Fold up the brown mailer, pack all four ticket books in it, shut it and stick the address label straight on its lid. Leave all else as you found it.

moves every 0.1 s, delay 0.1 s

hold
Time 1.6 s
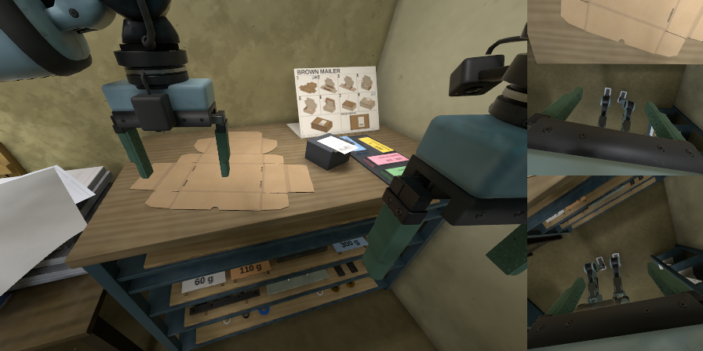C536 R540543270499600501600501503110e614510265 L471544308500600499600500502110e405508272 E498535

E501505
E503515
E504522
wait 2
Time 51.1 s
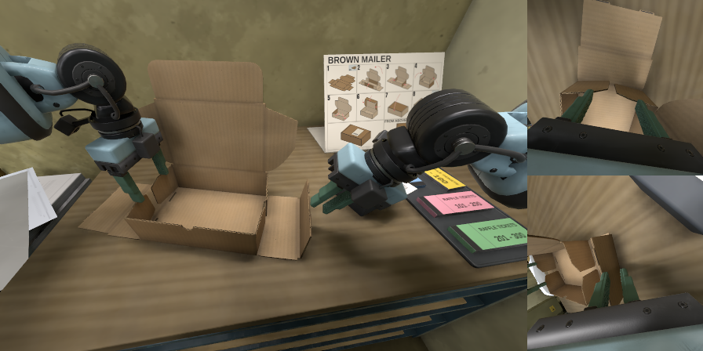C540 R528572309450584522584553487020e624539266 L441572322500600502520498598075e384521268 E499540

R486497503503502511500
R485497503503502511500
R479498504503501508500e496504505
R471500505502501505522e487500514
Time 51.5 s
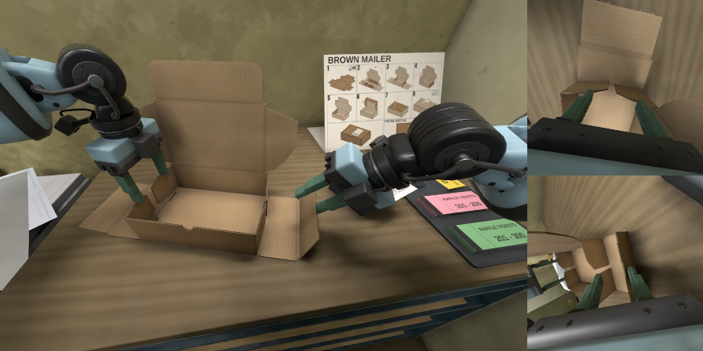C540 R522570310438574527574566488045e625542265 L441572322500600502520498598075e384521268 E499540

R466502506502502503500e479500520
R465504506502502502522e475502522
R465504506501502498500e470495524
R468502506501501492495
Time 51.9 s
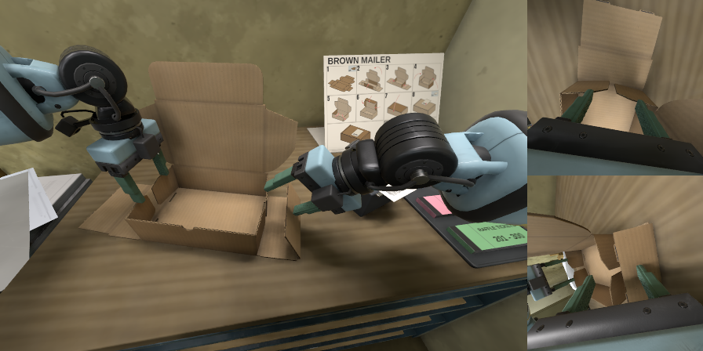C540 R508571312435569531570571489081e617543273 L441572322500600502520498598075e384521269 E499540

R476501504501501488500
R485504503500502487485
R490504503500502486500
R491504502500501486500
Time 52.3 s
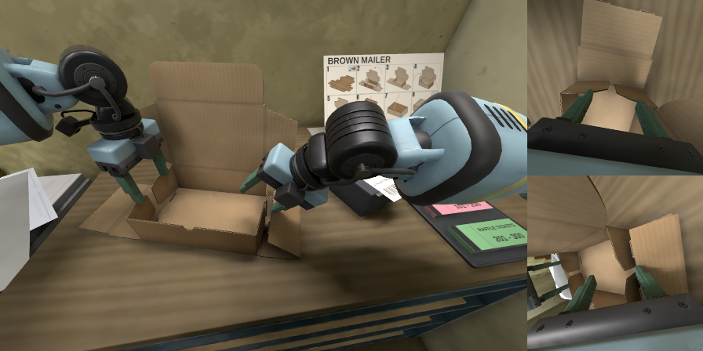C540 R498572313447578532580559488063e602536283 L441572322500600502520498598075e384521269 E499540

R494505502501501486500
R498506502502502487492
R499508501502502487500
R499508501503502486500
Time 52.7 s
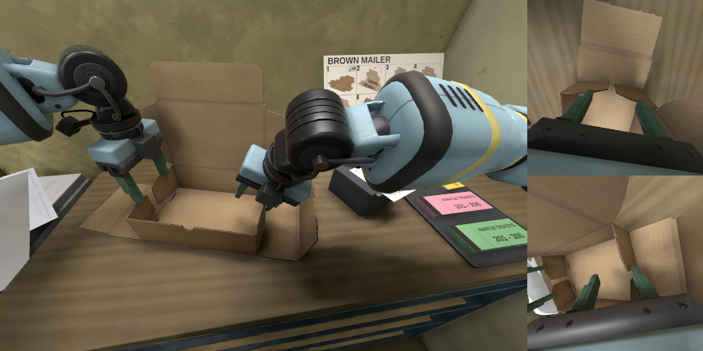C540 R496574314465587534590542487054e591530287 L441572322500600502520498598075e384521269 E499540

R500512501505503485500
R501515501507503485496
R502514501507502487500 L499512499
R503510501506501490487 L499510499
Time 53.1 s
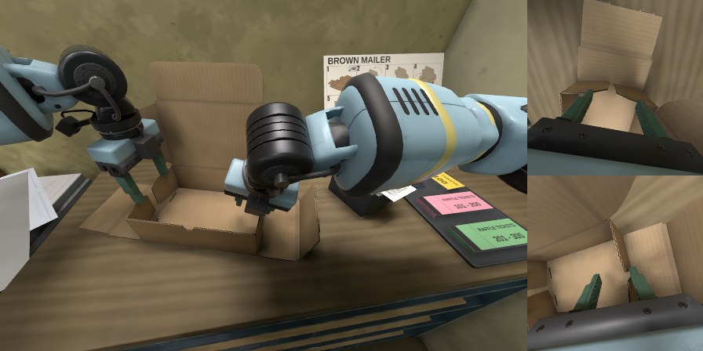C540 R496578314485590542596522485050e580526289 L441572322500600502520498598075e384521269 E499540

R504508500505501491500 L499507499
R504508500504501491500 L499506499
R504508500505501490500 L500505500
R505507500505500490487
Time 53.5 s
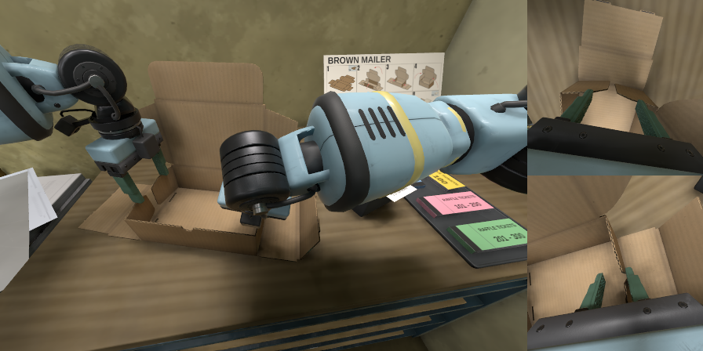C540 R498582313499587549598509485037e574524289 L441572322500600501520499598076e385521268 E499540

R506503501503500493500
R506501502501500497493
R504498503
R503497503499500500483
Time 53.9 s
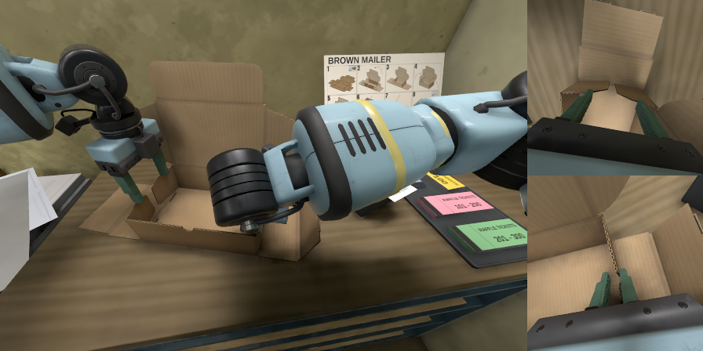C540 R500584314508584553599500485018e570522289 L441572322500600501520499598076e385521269 E499540

R501496502
R500496501
hold
hold
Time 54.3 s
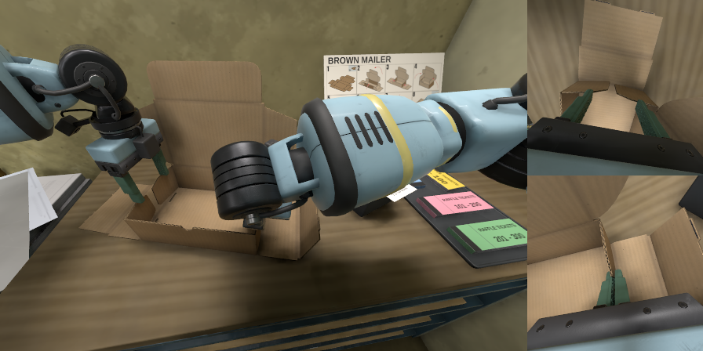C540 R501582314508585552599500485003e571522289 L441572322500600501520499598076e385521268 E499540

hold
R499496499500500501524 L500508500
R499490496e500491497 L500510500
R498479491496500501500 L499512500
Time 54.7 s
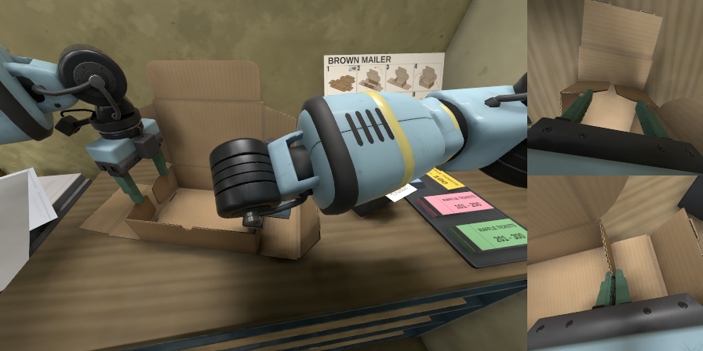C540 R501581314508585552599500485012e571521289 L441572322500600501520499598076e385521268 E499540

R499470487492500501500 L499514500
R504461484488500502500
R512460484486500502500
R529473490485500502500
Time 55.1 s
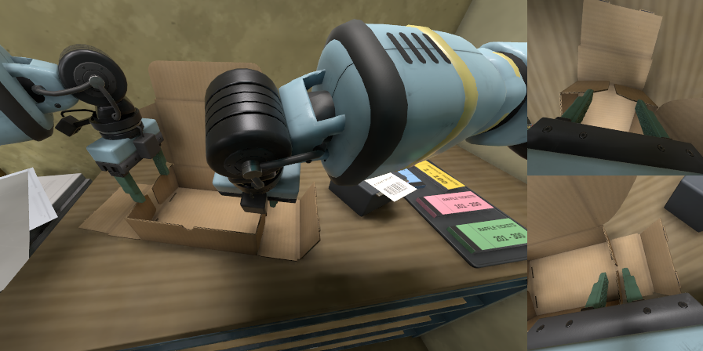C540 R502566308506591541599500485027e574515287 L441572322500600502520498598075e385521269 E499540

R544488497486500502474
R551503501486500502500 L499514499
R551512502486500502500e547516488
R548520502486500501500
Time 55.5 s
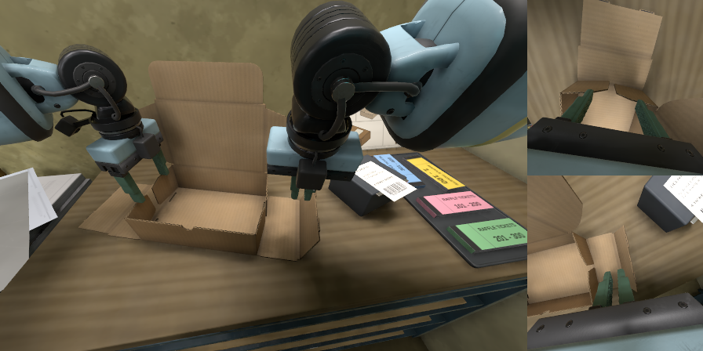C540 R520562306503598522599501485004e591516283 L441572322500600502520498598075e384521269 E499540

R545526501487500501500
R540533500488501501500
R534535501490501501500
R520530501494500501500
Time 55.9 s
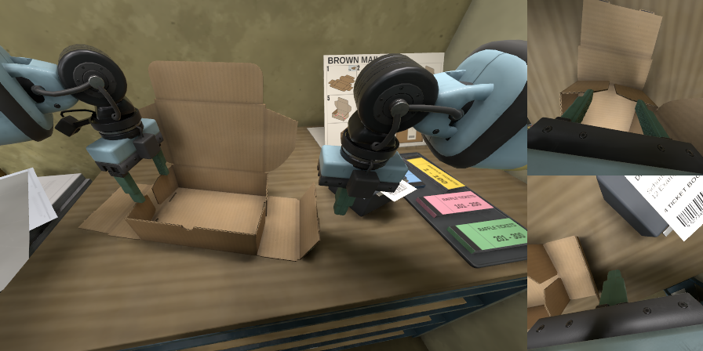C540 R539574305500600504599500485000e608526277 L441572322500600502520498598075e384521269 E499540

R508522501
R501511501
hold
R499501502
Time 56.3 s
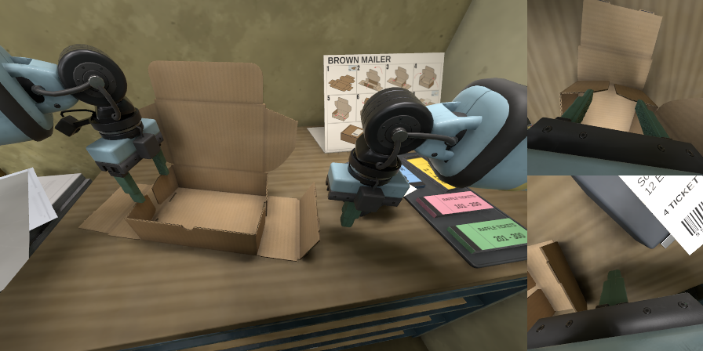C540 R543582305500600500599500485000e613532275 L441572322500600502520498598075e384521269 E499540

hold
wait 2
R499510501e499501501
R498520502e500506501
R497519502e499508502
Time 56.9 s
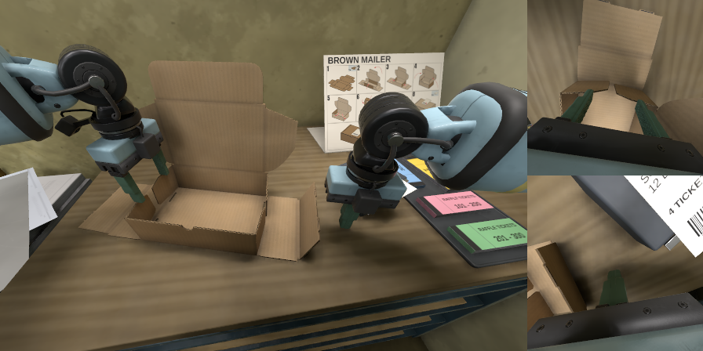C540 R543585305500600500599500485000e613532275 L441572322500600502520498598075e384521269 E499540

R496512502e496503503
R493506502e494500504
R491502502e493501505
R493495502500500503500
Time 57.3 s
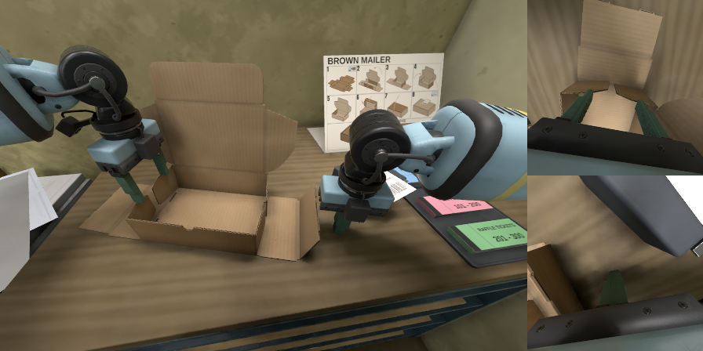C540 R541589306500600500599500485000e612535276 L441572322500600502520498598075e384521269 E499540

R496489501501500506500
R497485501501500511500
R495484502502500514500
R493483502504500515500
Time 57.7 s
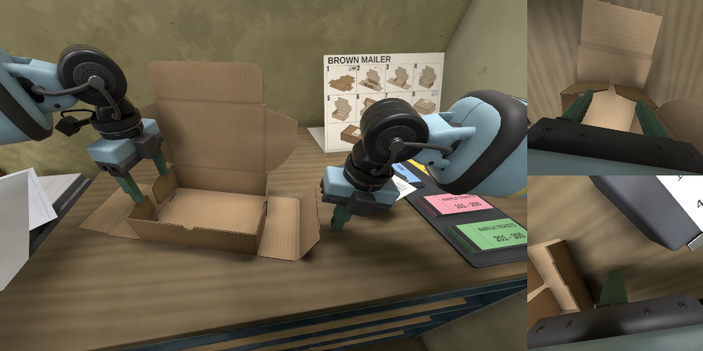C540 R539584306488599502598512485000e614535275 L441572322500600502520498598075e384521269 E499540

R490483503506501516500
R487483503507502516500
R485484503508502515500
R485488504507502513500
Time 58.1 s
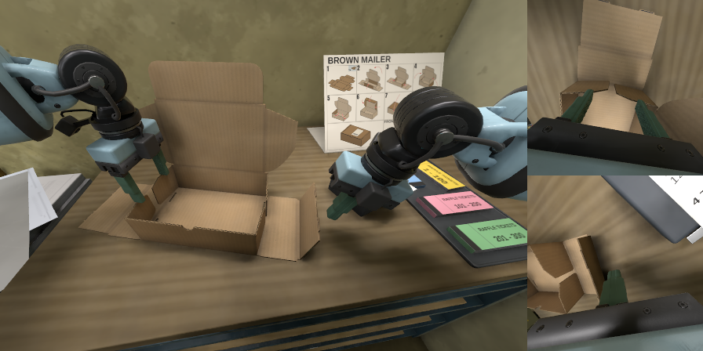C540 R534576307466593512592536486000e621537269 L441572322500600502520498598075e384521269 E499540

R486492506505502511520
R487494506504501510500e504502496
R487495506504501510500
R486495505504502510500
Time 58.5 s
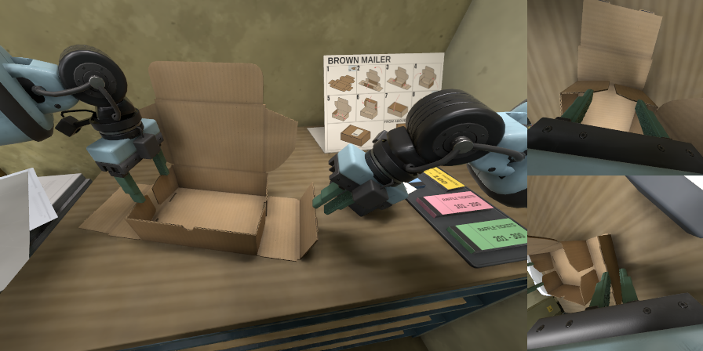C540 R529573309451585520585552488020e624539267 L441572322500600502520498598075e384522269 E499540

R486497504503502510525
R486497503503501510500
R485497503503501510500
R479498504503502508500
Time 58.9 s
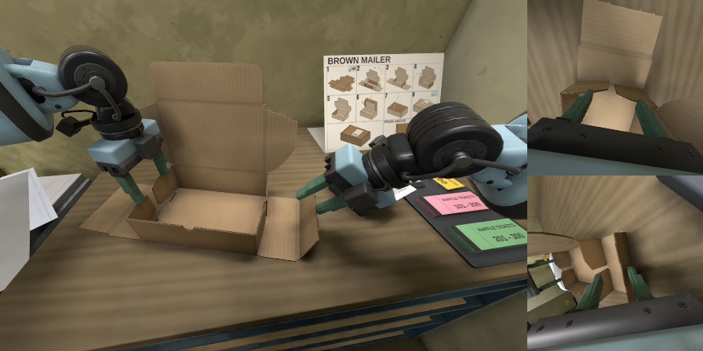C540 R523571310440576526576564489045e625541266 L441572322500600502520498598075e384521269 E499540

R472500505502502506522
R466502506502501504500
R464504506502502502522e475498522
R465504506502502497500
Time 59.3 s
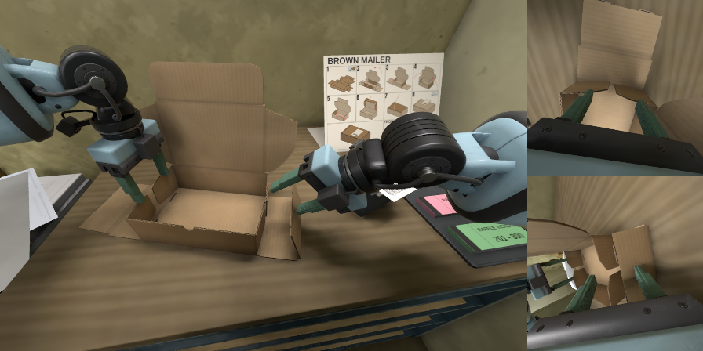C540 R511571312435570530570570490074e620544271 L441572322500600502520498598075e384521269 E499540

R468502505501502492495
R477502504500501489500
R485503503500501487485
R490503503500502486500
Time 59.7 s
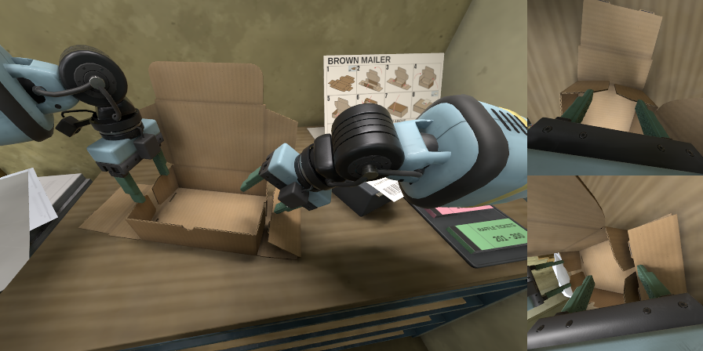C540 R499572313445577532578561488069e606539281 L441572322500600502520498598075e384521269 E499540

R491503503500502486500
R494506502501502486500
R497507501502502487492
R499507501503502487500
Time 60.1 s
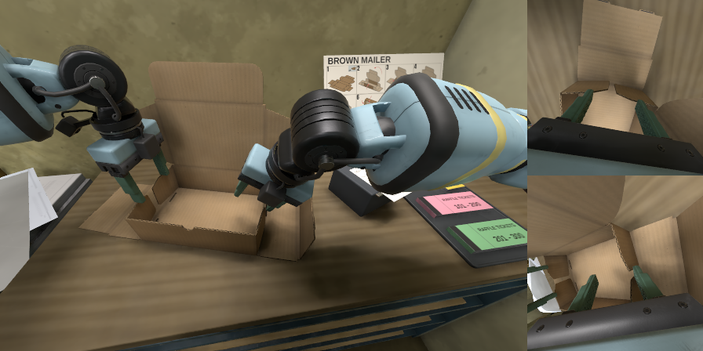C540 R496573314463586534589544486056e593532286 L441572322500600502520498598075e384521269 E499540

R500508501503502486500
R501512502505502485500
R501515502507502485496e473486503
R502514501507502487500e478489502 L499512499
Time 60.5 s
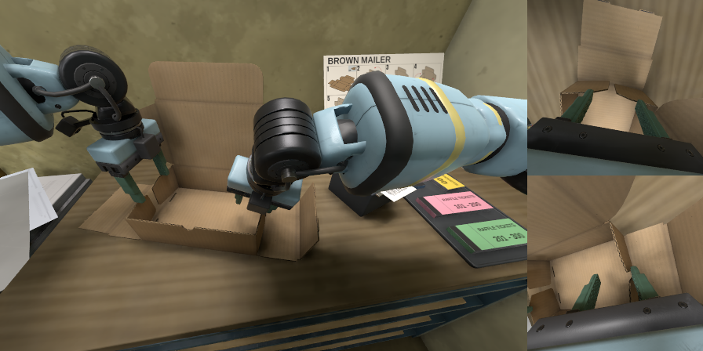C540 R496578314482590540596525486050e583527288 L441572322500600502520498598075e384521269 E499540

R503510500505502489487 L499510499
R503508500505501491500 L499507499
R503507501505501491500 L499506500
R504508500505501490500 L499505500
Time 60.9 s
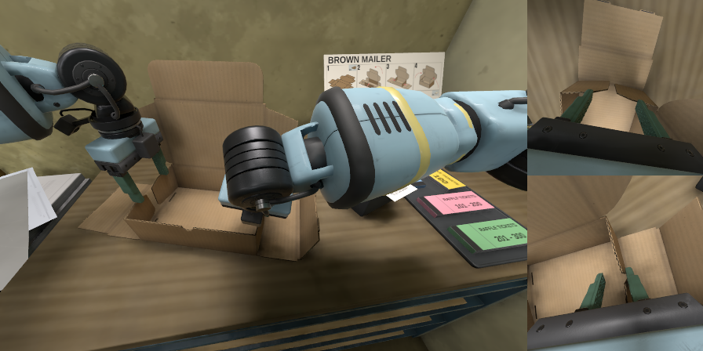C540 R497581313497588548598511485037e575523289 L441572322500600501520499598076e385521268 E499540

R506508500504500490487
R506504501503500493500
R505500502501500497493
R504498503
